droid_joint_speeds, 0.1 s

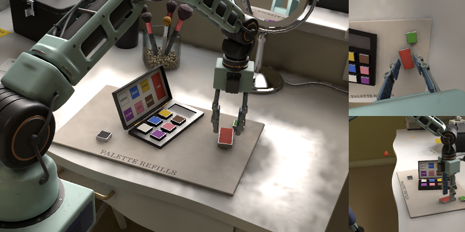R joints 13 58 -9 70 10 53 -38, 621 -191 54, 0 0 -100, 26 -97 0, 46. Torso joints 437. Base. Camera -464 -467 812, 77 31 -55, 39 -92 5

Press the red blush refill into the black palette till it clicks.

[-0.01, 0.08, 0.00, -0.02, 0.02, -0.06, 0.06, 0.66, 0.000, 0.000, 0.000, 0.00]
